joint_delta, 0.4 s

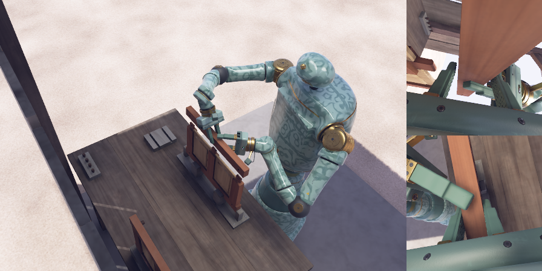R joints 88 21 -66 83 137 -108 -6, 483 -9 1202, -12 48 -87, 97 24 0, 28. L joints 45 28 -63 132 1 -74 -9, 471 7 1201, 89 -45 0, 0 0 100, 57. Torso joints 418. Base. Camera 936 914 2388, -26 -61 -75, -94 35 4

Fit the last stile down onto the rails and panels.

R501500500500501500501490 L467536491581487457511500 B500500500
